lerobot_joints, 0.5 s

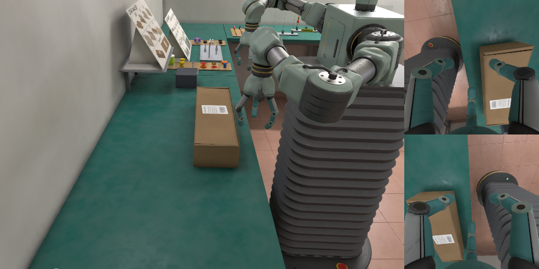R joints 110 64 -107 134 -115 102 66, 353 -287 990, 0 0 -100, -87 50 0, 74, tips 0 -45 147, 39 23 147, -39 23 146. L joints 83 55 -76 132 -132 122 59, 378 240 978, 3 0 -100, 91 42 3, 75, tips 0 45 147, 39 -23 147, -39 -23 146. Torso joints 371. Base. Camera 517 1128 1436, 2 -86 -50, -100 -4 2
{"right_j1.pos": 109.8, "right_j2.pos": 64.2, "right_j3.pos": -107.0, "right_j4.pos": 133.7, "right_j5.pos": -115.1, "right_j6.pos": 102.2, "right_j7.pos": 66.3, "right_grip.pos": 52, "right_thumb_x.pos": 0.0, "right_thumb_y.pos": -44.6, "right_thumb_z.pos": 146.6, "right_index_x.pos": 38.7, "right_index_y.pos": 22.8, "right_index_z.pos": 146.7, "right_middle_x.pos": -39.0, "right_middle_y.pos": 22.7, "right_middle_z.pos": 146.4, "left_j1.pos": 82.8, "left_j2.pos": 55.0, "left_j3.pos": -76.0, "left_j4.pos": 131.9, "left_j5.pos": -132.0, "left_j6.pos": 122.0, "left_j7.pos": 58.9, "left_grip.pos": 53, "left_thumb_x.pos": 0.0, "left_thumb_y.pos": 45.2, "left_thumb_z.pos": 146.6, "left_index_x.pos": 39.2, "left_index_y.pos": -22.7, "left_index_z.pos": 146.9, "left_middle_x.pos": -39.5, "left_middle_y.pos": -22.9, "left_middle_z.pos": 146.3, "t1.pos": 371.0, "forward.pos": 0.0, "left.pos": 0.0, "turn_left.pos": 0.0}

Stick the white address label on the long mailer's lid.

{"right_j1.pos": 109.7, "right_j2.pos": 64.0, "right_j3.pos": -107.1, "right_j4.pos": 133.4, "right_j5.pos": -115.2, "right_j6.pos": 102.2, "right_j7.pos": 66.2, "right_grip.pos": 52, "right_thumb_x.pos": 0.0, "right_thumb_y.pos": -44.2, "right_thumb_z.pos": 146.2, "right_index_x.pos": 38.5, "right_index_y.pos": 22.8, "right_index_z.pos": 146.8, "right_middle_x.pos": -38.5, "right_middle_y.pos": 22.8, "right_middle_z.pos": 146.5, "left_j1.pos": 83.4, "left_j2.pos": 64.7, "left_j3.pos": -74.4, "left_j4.pos": 132.7, "left_j5.pos": -128.1, "left_j6.pos": 122.5, "left_j7.pos": 55.1, "left_grip.pos": 52, "left_thumb_x.pos": 0.0, "left_thumb_y.pos": 45.2, "left_thumb_z.pos": 146.4, "left_index_x.pos": 39.2, "left_index_y.pos": -23.0, "left_index_z.pos": 146.9, "left_middle_x.pos": -39.2, "left_middle_y.pos": -22.9, "left_middle_z.pos": 146.2, "t1.pos": 371.0, "forward.pos": 0.0, "left.pos": 0.1, "turn_left.pos": 0.0}
